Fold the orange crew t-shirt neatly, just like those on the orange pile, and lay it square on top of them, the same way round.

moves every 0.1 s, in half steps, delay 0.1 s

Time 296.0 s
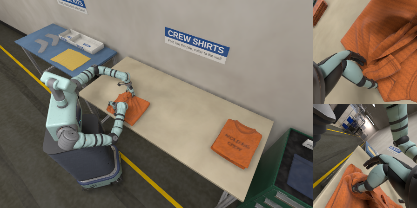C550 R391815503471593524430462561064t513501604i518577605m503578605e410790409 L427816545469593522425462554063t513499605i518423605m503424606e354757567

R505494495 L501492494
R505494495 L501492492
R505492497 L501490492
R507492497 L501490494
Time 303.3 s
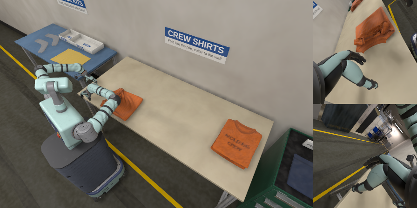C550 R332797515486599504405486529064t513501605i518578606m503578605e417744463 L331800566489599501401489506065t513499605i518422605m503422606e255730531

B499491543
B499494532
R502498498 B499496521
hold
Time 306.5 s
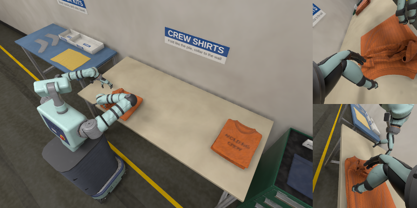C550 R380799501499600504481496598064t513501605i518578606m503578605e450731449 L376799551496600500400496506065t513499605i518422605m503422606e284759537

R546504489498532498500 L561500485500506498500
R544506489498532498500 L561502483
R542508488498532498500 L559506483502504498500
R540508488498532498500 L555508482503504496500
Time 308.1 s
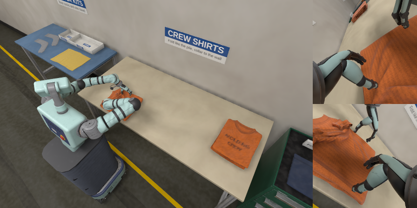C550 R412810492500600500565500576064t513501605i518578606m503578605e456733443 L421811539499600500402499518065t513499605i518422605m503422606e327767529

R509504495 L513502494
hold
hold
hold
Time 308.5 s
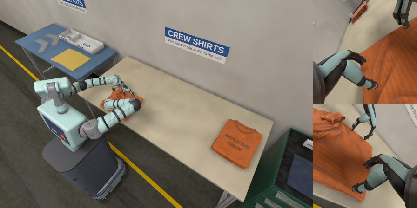C550 R415812491500600500572500570064t513501605i518578606m503578605e456734442 L424812538500600500402500518065t513499605i518422605m503422606e331767528

hold
hold
R498498500 L496498497
L496498499
hold
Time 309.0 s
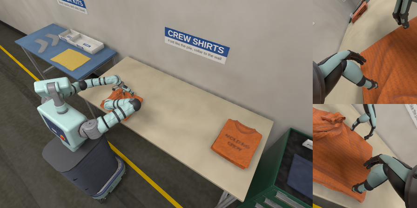C550 R415812492500600500571500570064t513501605i518578606m503578605e456734443 L424812538500600500402500518065t513499605i518422605m503422606e331767528

hold
hold
R498502500 L498502498
R500508502 L496508497
R499512504 L496512497
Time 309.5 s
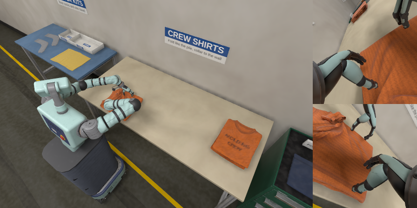C550 R415813492500600500571500570064t513501605i518578606m503578605e456734443 L424813538500600500402500518065t513499605i518422605m503422606e331767528

R499516504 L498514498
R501518504 L498516500
R501518504 L498518498
R499518506 L498518498
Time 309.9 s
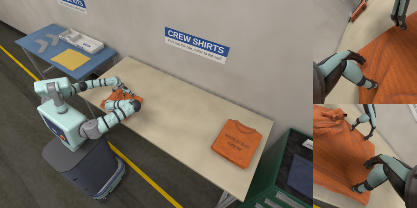C550 R416817493500600500571500570064t513501605i518578606m503578605e455737443 L424817538500600500402500518065t513499605i518422605m503422606e331769527

R499520504 L498518498
R499518504 L498518498
R499516504 L498516498
R499514504 L498512498
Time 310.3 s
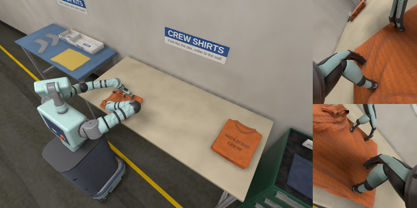C550 R416822495500600500571500570064t513501605i518578606m503578605e455741444 L424822538500600500402500518065t513499605i518422605m503422606e331772525

R502508502 L498508498
R500504500t500499500 L498504498
Lm500501500
hold
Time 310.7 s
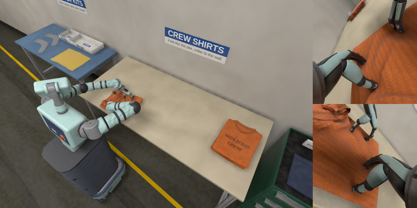C550 R416824495500600500571500570065t512501604i518578606m503578605e454743444 L424823538500600500402500518065t512500605i517422605m503422605e332772525

Lt501499500
R500498500t500501500 L498502500
R506500503500498498500 L499500504500498500500m500501500
R511502506500494498500 L499500508500494500500
R515502508500492500500t501502500 L500500512500492498500t500498500
R517500511502490500500 L500500514500490498500
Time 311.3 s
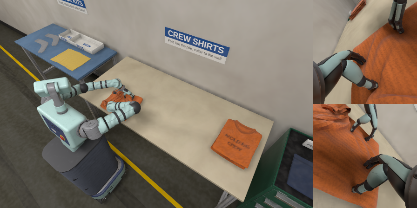C550 R417824496500600499570500572066t512500604i518578606m503578605e455743444 L424823539500600500401500516065t514500604i517422605m503422605e332772524

R519500511502490500500 L500500514500488500500
R520500513500488500500 L500500514500488500500
R520498515500486498500t500503500 L500500514500488500500t498498500
R522498515500486498500m501500500 L500500516502486500500
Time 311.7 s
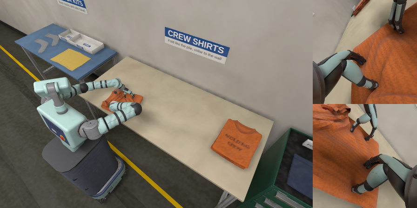C550 R421824499500600500564501577066t513500604i518578606m503578605e457743441 L425823542500600500400500508064t514499604i517422605m504423605e332772525

R522500515500486500500 L497500518502484500500
R522500515502486500500t499503501 L497500518500484500500
R524498518502484500500i500500499e508492489 L498500516500484498500
R526498518502482500500e505490491 L498502516500484498500t498499500
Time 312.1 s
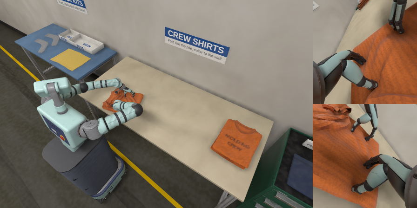C550 R426824502500600499555500583065t513500604i518578606m504578605e459742438 L425823546500600500400500497063t513498604i517422605m504423605e332771525

R525500520500482500500 L495502517500482500500
R527500520500482498500m499500500 L495500517500480500500m500500499
R525500520502480498500t499503500 L494500515500480500500t498500500
R523498520502482500500i500500501 L494500513502482500500t499500500
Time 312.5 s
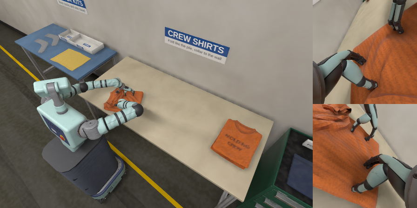C550 R432824507500600499543501590064t513501605i518578605m504578605e460740436 L424823549500600500401500483063t513498604i517422605m504423605e332771525

R514498512502488500500t498503500 L495502509502488500500m500500501
R505500505
hold
hold
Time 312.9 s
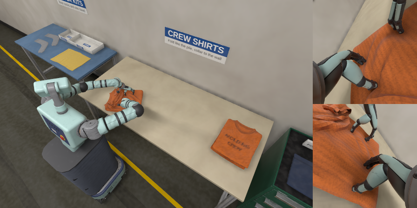C550 R435824509500600500535500594064t513502605i518578606m503578605e461739435 L424823551500600500403500475064t512499604i518422605m504422605e332770526

Lt499500501
hold
R507500507500494500500t499502500 L495500503500494500500
R518500517500484500500 L493500509500484500500t500501500
R521500521500480498500 L490502513500480498500t500496500i500504500m500502500
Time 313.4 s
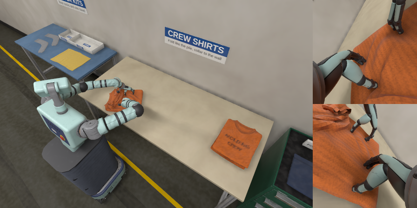C550 R436824511500600500531500595064t513501604i518577606m503578605e461739435 L424823552499600500404500471064t512499605i518422605m504422605e331770526

R523500522500478498500 L488502512500478498500t501488500i500509500m500505499
R521500521500478500500i500500499 L488502510500478500500t501481499i500513500m500507499
R519500521500478500500t499502500 L489502508500478500500t500484499m500506500
R519500523502478500500 L487502506500476500500t500490499m500506500
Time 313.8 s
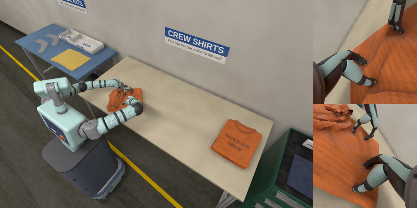C550 R441824515500600499515501599064t513501604i518577605m503578605e460737437 L422823554500600500410500456047t513490605i518432605m504427604e330771526

R517500523502478500500m501500500e479480529 L485502504500476500500i500505499m500507500e493500505
R515500521500476500500i501501500e469470542 L483502504500478500500t500498499m500507500
R509502520500476500500e453462554 L484502502500478500500i500503500
R511500524502478498500i500500501e483504522 L482502499500476500500t499501500
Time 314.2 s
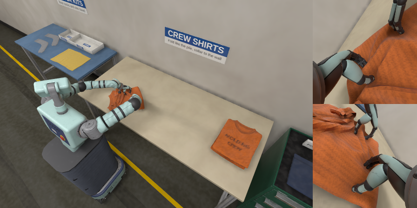C550 R444825520499600499497501600064t513501604i518578605m504577605e456732443 L419823555500600500419500441035t514483604i518437605m504434605e328771528

R512498524503478496500 L480502497500476500500m499503500
R512498516502478500500t499503501 L483502493502478500500
R510498514502478500500m499500500 L483500491502478500500
R504500513502478500500 L479500491500478500500
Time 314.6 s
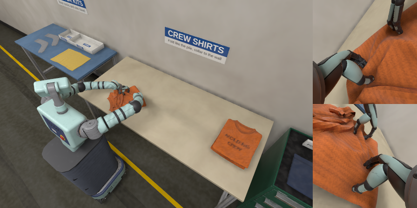C550 R447824525500600499481501598064t513501605i518578606m504578605e456738442 L416823554500600501431500428034t513484604i518438605m503436605e326772528

R500500512502478500500 L477502490500478500500
R498500512502478500500t499500500i500501500 L479502489500478500500
R496500512502478500500t500503500i500498500m500498500 L480502487500478500500
R496500512502480500500t500508500i500495500m500496500 L480502485500480502500
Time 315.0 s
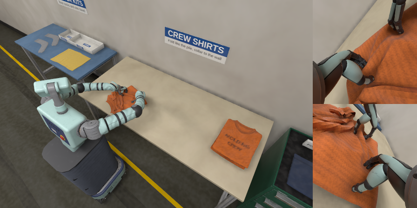C550 R447824528500600500465500594064t513501605i518578606m503578605e457749440 L412823552500600501444501417034t513484604i518438605m503436605e323774527

R494500511500480500500t500514500i500491500m500495500 L480502483500482502500
R495500509500482500500m500495500 L480502483498482500500
R493500509502482500500t500508500m500496500 L482502485498482500500t500502500
R491500507500482500500i500497500m500496500 L482502483500482500500
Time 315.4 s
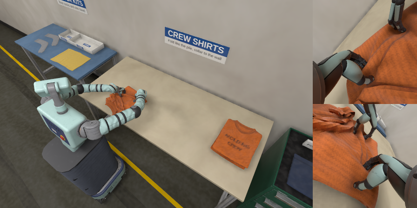C550 R447824531500600500452500588048t513510605i518570606m503572605e454754443 L408823549500600500456500410034t513484604i518438605m503436605e322777527

R491500505500484500500t500502500m500496500 L482502483500482500500
R491500505502486500500t499501500 L482500483500484502500e501506496
R491500505502486500500m500497500 L484500483500486502500e500504498
R490502502500486500500 L484502485500486500500
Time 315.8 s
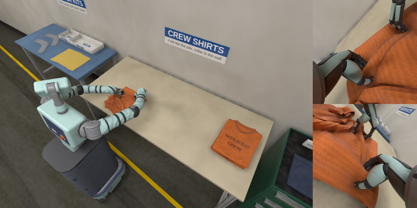C550 R445824532500600500442500581046t513510605i518568606m503569605e451757446 L405823546500600500467500406035t513484604i518438605m503436605e321779526

R490500502500486500500t499501500 L486502486500486500500
R490500502500488500500m500499500 L486500486500488502500
R490502500500490502500t500501500 L486500486500490502500
R492500501502490500500 L488502486500490500500
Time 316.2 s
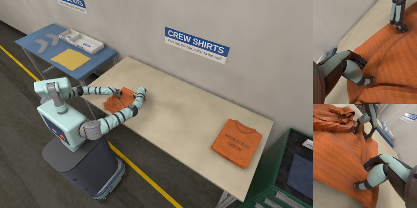C550 R444824533500600500434501575047t513509605i518568606m503568605e448759449 L402823543500600500476500403035t513485604i518438605m503436605e321781525

R490500500502492500500 L490502488500492500500
R492500499500494500500 L493500491500494500500
hold
hold
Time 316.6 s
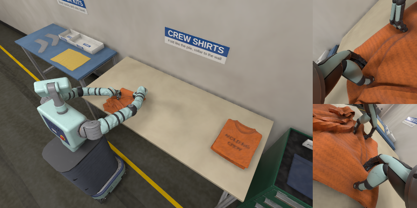C550 R443824534501600500430501572047t513508605i518568606m503568605e446759451 L400823541500600500481500402035t513485604i518438605m503436605e321783523

Rt500502500
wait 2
Ri500501500 L496488497
L497476495498500502500
L501470496496502501500
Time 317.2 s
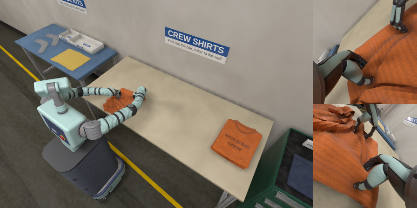C550 R443824534501600500430501572048t513508605i518568606m503568605e446759451 L400822541500600500481500402035t513485604i518438605m503437605e321783523

L503466494
L502466490496504501500t500502500i500496500m500497500
L504470486494506501500t500508500i500490500m500491500
L507472481494508501500t500513500i500485500m500486500
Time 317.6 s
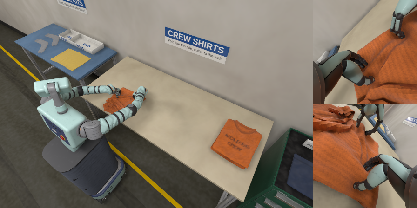C550 R443824534501600500430501572048t513508605i518569606m503568605e446759451 L401815539499600496479496402037t513486604i518436605m503436605e322781524

L512474472494510501500e516484502
L518474462493514503500t500507500
L521476457493518503500
L526478451491520503500
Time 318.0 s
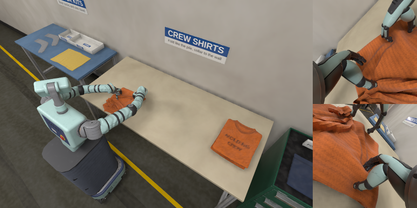C550 R443824534501600500430501572048t513508605i518569606m503568605e445759451 L404810532497600492470491405062t513498604i518423605m503423605e325779524

L528482448491522503500
L530488450493520503500
L529492454493520503500
L529496456493518503500
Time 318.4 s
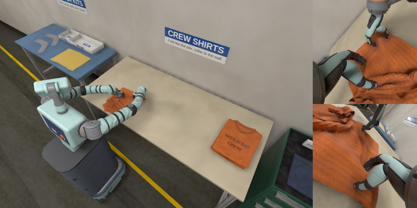C550 R443824534501600500430501572048t513508605i518569606m503568605e445759451 L411807521492599487455485412063t513498604i518423605m503423605e331777522

L528496460494518501500
L526496462494518501500
L526498462496516501500
L526498465498514502500
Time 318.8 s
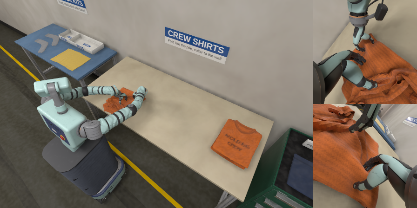C550 R443824534501600500430501572048t513508605i518569606m503568605e445759451 L416807513489598484445481419063t513498604i518423605m503423605e337776519

L523498469496514501500
L523498471496512501500
L520498473498512502500
L518498476498510502500
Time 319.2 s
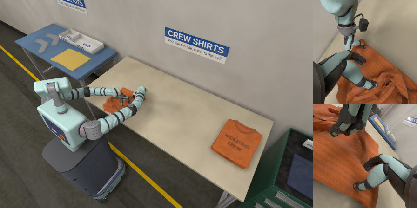C550 R443824534501600500430501572048t513508605i518569606m503568605e445759451 L423807505485597483436477426063t513498604i518423605m503423605e343775515

L515498480498508502500
hold
L501496496
hold
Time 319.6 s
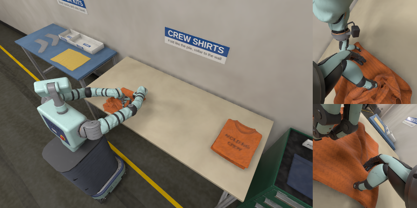C550 R443824534501600500430501572048t513508605i518569606m503568605e445759451 L426807502483597483433475430063t513498604i518423605m503423605e346774513

hold
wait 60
L498500500
L498512500
L496524499
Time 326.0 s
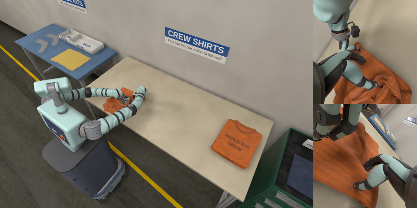C550 R443824534501600500430501572048t513508605i518569606m503568605e445759451 L426808502483597483433476430063t513498604i518423605m503423605e346774513

L496528497
L496528497
L496524497
L496518497
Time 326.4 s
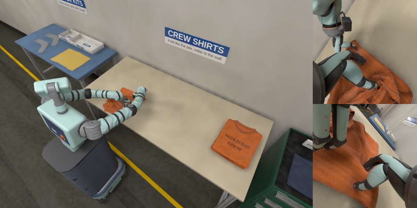C550 R443824534501600500430501572048t513508605i518569606m503568605e445759451 L425815502483597483433476430063t513498604i518423605m503423605e345777511

L495514495
L493510493
L490506486
L487504482
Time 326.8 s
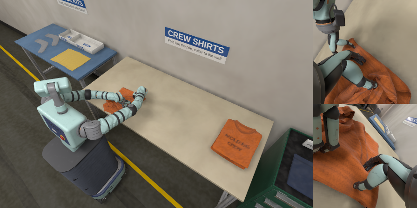C550 R443824534501600500430501572048t513508605i518569606m503568605e445759451 L424818500483597483433476430063t513498604i518423605m503423605e344779511

L483502479
L483500477
L483500477
L483498477
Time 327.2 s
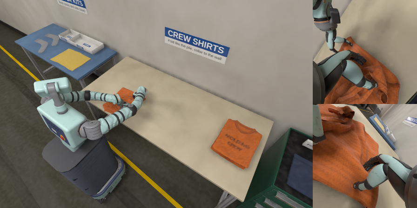C550 R443824534501600500430501572048t513508605i518569606m503568605e445759451 L421819496483597483433476430063t513498604i518423605m503423605e342781510

L484498475
L482498473
L480498473
L480498475
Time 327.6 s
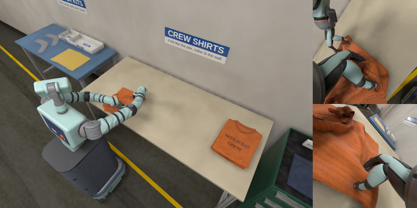C550 R443824534501600500430501572048t513508605i518569606m503568605e445759451 L418819490483597483433476430063t513498604i518423605m503423605e341784510

L482498475
L482498473
L480498471
L480500473
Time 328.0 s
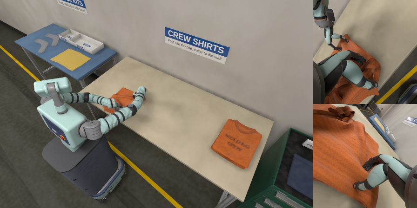C550 R443824534501600500430501572048t513508605i518569606m503568605e445759451 L414819484483597483433476430064t513498604i518422605m503422605e340786509

L480500473m501500501
L480498471
L480498471
L480498473e501492508
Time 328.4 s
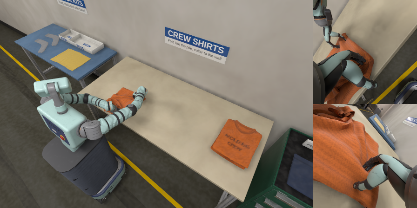C550 R443824534501600500430501572048t513508605i518569606m503568605e445759451 L409820478483597483433476430064t513499604i518422605m504422606e339788507

L482498473e505480517
L482498473e505488509
L482498475
L483498477
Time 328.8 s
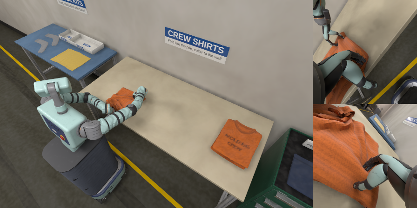C550 R443824534501600500430501572048t513508605i518569606m503568605e445759451 L405820472483597483433476430064t513499604i518422605m504422606e339786509

L485494479500500500500e501494504
L485488481500502498500e506484511
L486480486503500496500e512472516
L487476490505500497500e514470514
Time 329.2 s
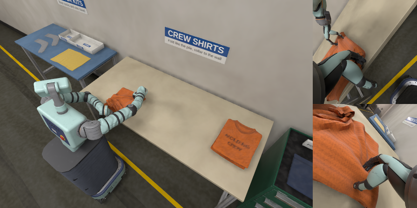C550 R443824533501600500430501572048t513508605i518569606m503568605e445759451 L402819468484597484432477430064t513499604i518422605m504422606e340785510

L492474497e510470514
L493474503502500498500e509468518
L493474509502498498500e507462523
L492474515e501468522
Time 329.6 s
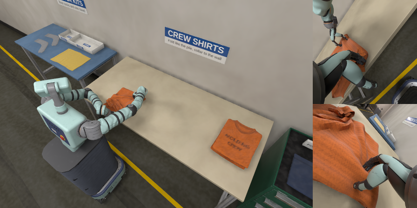C550 R443824533501600500430501572048t513508605i518569606m503568605e445759451 L401813468487598486432481429064t513499604i518422605m504422606e343777513

L491474519500498498500
L488474523502496498500
L488474528
L489474531500496500500
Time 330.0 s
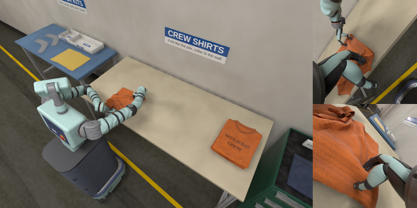C550 R443824534501600500430501572048t513508605i518569606m503568605e445759451 L399808473488598487434482427064t513499604i518422605m504422606e342771518

L491476533500496500500
L493476535500496500500
L495484521
L497494506
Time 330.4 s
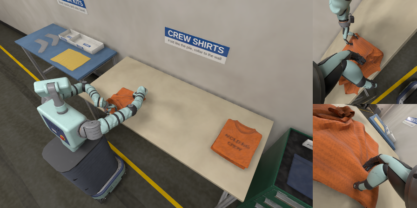C550 R443824534501600500430501572048t513508605i518569606m503568605e445759451 L397803480488598486436482426064t513499604i518422605m504422606e338767523

L498498500502500500500
hold
hold
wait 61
R496504497 L516498529e486520500
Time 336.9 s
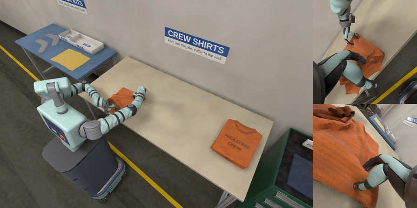C550 R443824534501600500430501572048t513508605i518569606m503568605e445759451 L397803480488598487436483425064t513499604i518422605m504422606e338766524

R496506497 L531498559e478530501
L534498568500502500500e480526501
L534500566
L533502562498500500500
